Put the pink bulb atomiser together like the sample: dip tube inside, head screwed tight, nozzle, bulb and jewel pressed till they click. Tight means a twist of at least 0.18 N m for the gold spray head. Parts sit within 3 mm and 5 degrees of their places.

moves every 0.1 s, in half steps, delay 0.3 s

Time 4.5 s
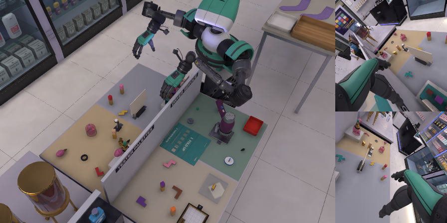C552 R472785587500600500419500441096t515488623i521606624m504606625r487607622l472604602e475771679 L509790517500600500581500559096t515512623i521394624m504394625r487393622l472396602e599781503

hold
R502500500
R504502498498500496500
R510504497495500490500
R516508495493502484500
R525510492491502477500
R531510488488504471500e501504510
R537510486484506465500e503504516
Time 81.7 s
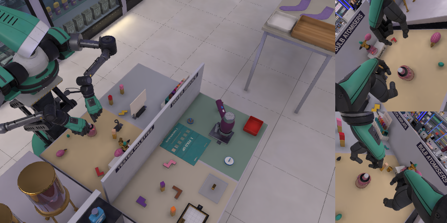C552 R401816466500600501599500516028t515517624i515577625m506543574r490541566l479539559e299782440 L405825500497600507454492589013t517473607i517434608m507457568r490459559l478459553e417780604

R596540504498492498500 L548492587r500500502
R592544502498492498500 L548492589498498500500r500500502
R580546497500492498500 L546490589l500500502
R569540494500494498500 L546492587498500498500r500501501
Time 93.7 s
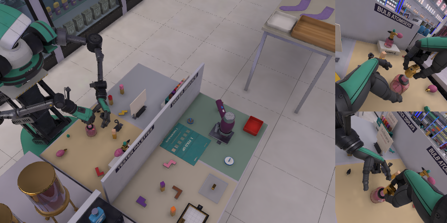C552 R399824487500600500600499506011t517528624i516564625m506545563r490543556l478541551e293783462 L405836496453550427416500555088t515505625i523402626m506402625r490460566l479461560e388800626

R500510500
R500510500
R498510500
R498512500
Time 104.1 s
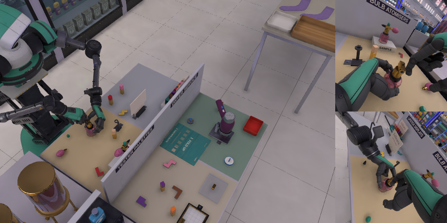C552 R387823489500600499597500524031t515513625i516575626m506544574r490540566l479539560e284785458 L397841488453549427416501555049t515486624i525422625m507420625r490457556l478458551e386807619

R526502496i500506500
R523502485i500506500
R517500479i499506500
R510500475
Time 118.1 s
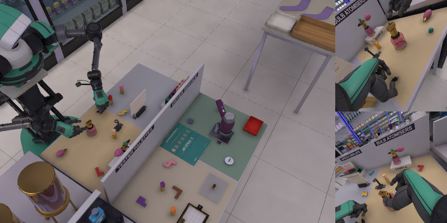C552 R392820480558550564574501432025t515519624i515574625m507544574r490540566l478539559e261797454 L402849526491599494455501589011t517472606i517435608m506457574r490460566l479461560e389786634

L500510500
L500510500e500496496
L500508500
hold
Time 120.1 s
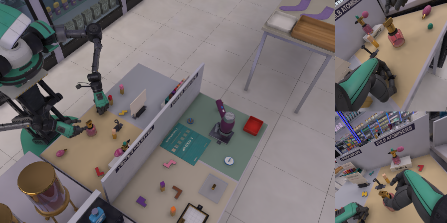C552 R392820480558550564574501432025t515519624i515574625m507544574r490540566l478539559e261796454 L402853526491599494455501589001t518465605i519443607m506456571r490460564l479461557e389786634

R502506504506500494500 L503452478506486502500t500498499i500503499m500500497r500500497l500500498
R504508504509500493500 L507446452510478505500m500500497l500500498
R506510504511500491500 L510446433512472507500r499499498
R506512504511500489500 L513448421512472507500m500499498l500499499
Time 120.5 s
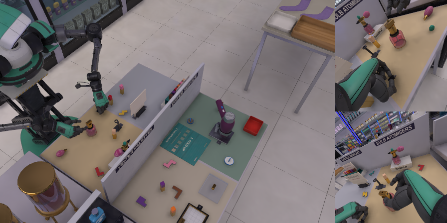C552 R392821481559547565574501432025t515519624i515574625m507544574r490540566l478539559e261798455 L402847524490599496450498586001t518466606i519443608m506456568r491460560l479460555e390784631

R506512506511500489500 L511452417510474507500e495472395
R504508506511500491500 L511454419510476507500i501504498r500498499l500499499e487474397
R502506504509500493500 L510460433508478505500e482480413
R502504502504500494500 L507472452506484502500e482486437
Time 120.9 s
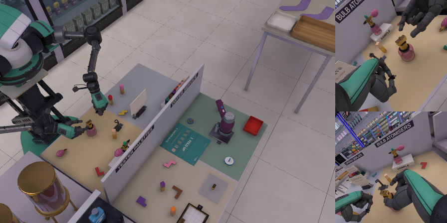C552 R394823482563537569574501433025t515519624i515574625m507544574r490540566l478539559e261801456 L405836508485599502434488574001t518466606i518443608m506456565r490459559l479459553e390778611

L504482474502490502500
R500502502
R500500502502500500500
hold
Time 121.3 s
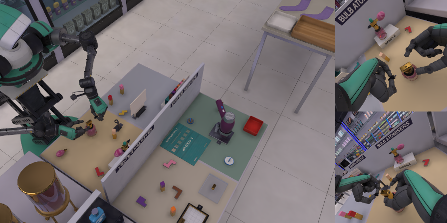C552 R394824483564531570574500433025t515519624i515574625m507544574r490540566l478539559e261803456 L406830497481598505426483565001t518466606i519443608m506455565r490458558l478459552e387775596

hold
R500500500t500501500i500501500 L498500500
R505500508t500505500i500496500 L490500493500502500500t501495498i501506496m500500501
R513502517 L485500489500504500500t501491496i501509494
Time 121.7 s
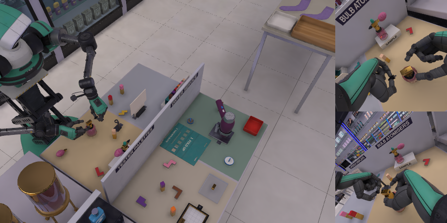C552 R394824483564531571574501433025t515519624i515574625m507544574r490540566l478539559e261803456 L406830497481598504425483564001t518466606i519443608m506455565r490458558l478459552e387775596

R515506519t500504500 L488500493i502510494m500500499r500500499l500500499
R515506517t500504500i500497500 L496500498t501490495r500499499
R511504513i500497500 Li502510495m500500498r500499498
R506500506t500503500i500497500 Ll500499499
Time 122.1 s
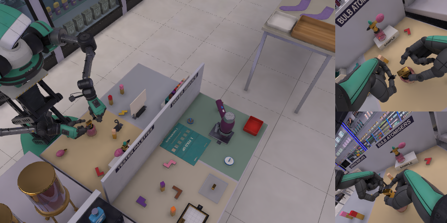C552 R397825486564531571574501433018t515524624i515571625m507544574r490540566l478539559e263806457 L404830495481598505426483565000t518465606i519444607m506455565r490458557l478459552e386775595

R502500504t500503500i500497500
Rt500504500i500497500
Ri500497500
Rt500504500i500496500
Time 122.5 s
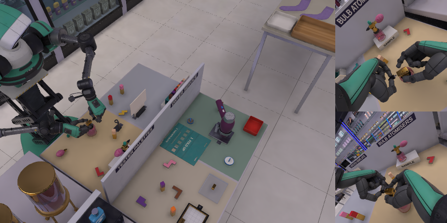C552 R398826487564531571574501433014t515527624i515568625m507544574r490540566l478539559e265809458 L404830495481598505426483565000t518465606i519444608m506455563r490457556l478458551e386775595

hold
Rt499503500i500496500
Rt499504500i500496500
Rt499502500i500496500
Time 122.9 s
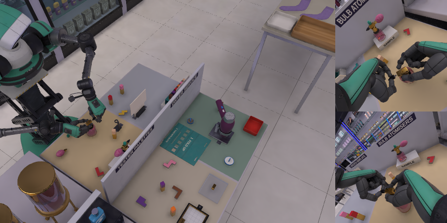C552 R398826487564531571574501433007t516532624i515564625m507544574r490540566l478539559e265809458 L404830495481598504426483565000t518465606i519444608m506455563r490457556l478458551e386775595

Rt500499500i500496500
Rt501508498i501493498
Rt503524491i504479491m500500497r500500498l501500498
Rt505537482i507468482r500500497
Rt505539479i507465479m500500497l501500497
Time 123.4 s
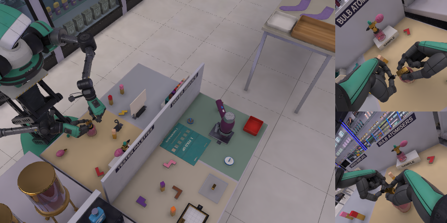C552 R398826487564531571574501433004t515533624i516560625m507544574r490540566l478539559e265809458 L404830495481598505426483565000t518465606i519444608m506455563r490457556l478458551e386775595

Rt505539479i507465479m500500497r500500497
Rm500500497r500500497l501500498
Rm500500497r500500497l500500498
Rm500500497r500500497l500500498
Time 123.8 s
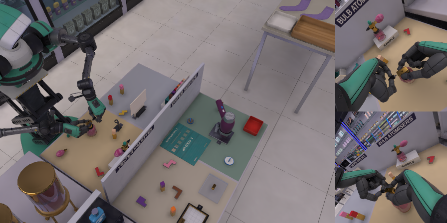C552 R398826487564531571574501433001t515535624i516558625m507544570r490540563l479539556e265809458 L404830495481598504426483565000t518465606i519444608m506455563r490457556l478458551e386775595

L498498500500502500500
Rm500500497r500501497l500501498 L498498498500506500500
L496498496498508502500
R502500502m500500497l500501498 L494498494498502502500
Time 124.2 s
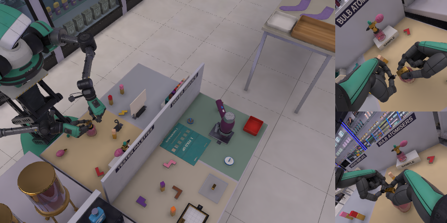C552 R398826487564531571574501433001t515536624i516558625m507544567r490540560l479540554e265809458 L404830495481598505427483566000t518465606i519444608m506455563r490457556l478458551e386775595

R502500504 L492498493500494500500
R502500504m500501498r499501499l500501499 L494500496500494500500
L496504498t503488494i503512492
L498506498t503486493i503514491
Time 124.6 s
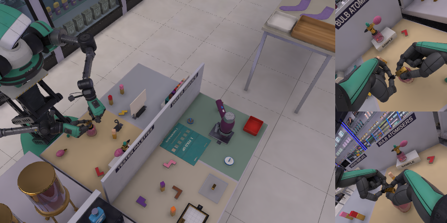C552 R398826487564531571574501433001t515536624i516558625m507544564r490541557l478541552e265809458 L403829494480598504428483567000t517465606i519444608m506455563r490457556l478458551e386776594

Rr500502499 Lt504484491i504516489
L498502496t504482490i504517488
Lt504480488i505519486
L496502498t504479487
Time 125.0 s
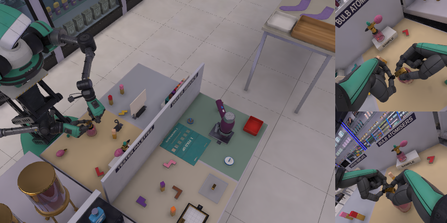C552 R398826487564531570574501433001t515536624i516559625m507545563r490542556l478542551e265809458 L403830494480598504427483566000t517465606i519445607m506456563r490457556l478458551e386776594

hold
hold
L498500498502502498500
L498496496506506494500
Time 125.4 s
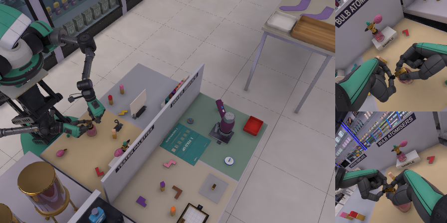C552 R398826487564531570574501433001t515536624i516559625m507545563r490543556l478542551e265809458 L403830494480598504427483566000t517465605i519445607m506456563r490457556l478458551e386776594

L496496496506504494500
R504500506 L494498494502498496500
R505500508 L493500491500492498500
R505500510 L491500491500492500500
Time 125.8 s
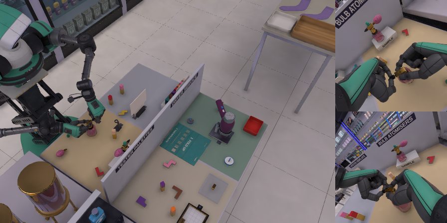C552 R398826487564531570574501433001t515536624i516559625m507545563r490543556l478542551e265809458 L403830494483598507428483567000t517464606i519445607m506456563r490457556l478458551e386776593

R507500512 L489498491500492500500
L489498489500492500500
R507500512 L487500487500492500500
R509500515 L485500487500492500500
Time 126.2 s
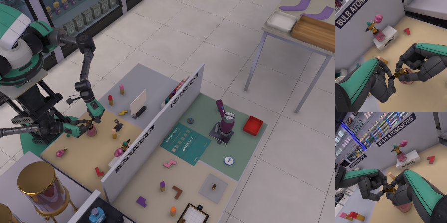C552 R398826487564531570574501432001t515536624i516559625m507545563r490543556l478542551e266809459 L403830494483598506424483563000t516464605i519445607m506456563r490457556l478458551e385775592

R509500517 L485498489
hold
L487498491500500500500
Lt508480488i505520485
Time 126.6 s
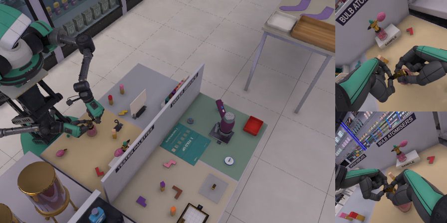C552 R399826488564531570573501432001t515536624i516559625m507545563r490543556l478542551e266810459 L403830493483598505420483557000t514464605i519444608m506456563r490457556l478458551e385775591

hold
hold
R505500510t507537480i508464479 L492500493500512500500
R501500508 L494500498500520500500
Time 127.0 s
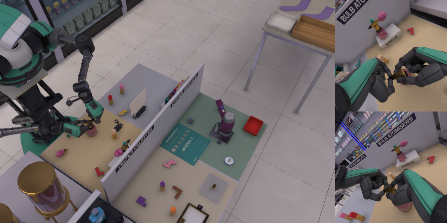C552 R399826488564531570573501432001t515536624i516559625m507545563r490543556l478542551e266810459 L403830493483598505419483557000t514464605i519444608m506456563r490457556l478458551e384775590

R498500504 L498500502500522500500
R496500502 L500500504500522500500e503498508
L500500502500514500500
hold
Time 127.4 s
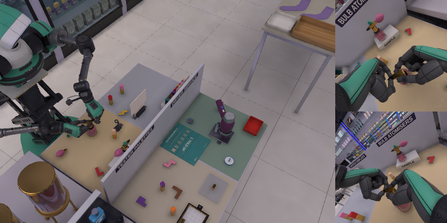C552 R398826487564531570574501432001t515536624i516559625m507545563r490543556l478542551e265809458 L403830493483598507426483565000t517464606i519445607m506456563r490457556l478458551e385776592

Lt504483491i504516489m500499499
hold
Rt505530487i506472486 L500500500t503486493i503513491
Rt502511497i502490497 Lt501495498i501505497m500501501
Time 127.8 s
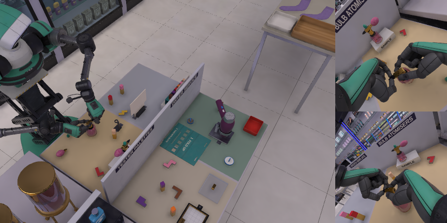C552 R398826487564531571574501433001t515536624i516559625m507545563r490543556l478542551e265809458 L403830493483598508430483570000t519464606i519445607m506455562r490457556l478458551e385775592

Rt500499500i500501500 Lt500501500i500499500
Rt500499500i500501500 Lt500501500
Rt500498500i500501500 Lt500502500i500499500
Rt500498500i500501500 Lt500502500i500498500
Rt500493500i499505500m500500502r500499501l500499501 Lt500506500i499493500m500500502r500501501l500501501
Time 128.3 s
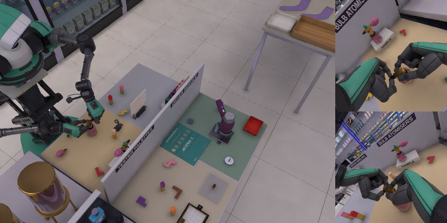C552 R398826488564531571574501433004t515534624i516561625m507545563r490543556l478542551e265809458 L403830493483598508430483570002t518466606i519443608m506456563r490457556l478458551e385775592

Rt500488500i499512500r500499502l500499504 Lt499509502i498490500m500501506r500501502l500500503
Rt500488500i499512500m500499507r500498506l500499503 Lt499507501i499493500m500501507r500502506l500501504
Ri500507500m499500506r500499504l501499505 Lt499501500m500501507r500501504l501502506
Rm499500506r500499507l501499504 Lt500498499m500500505r500503504
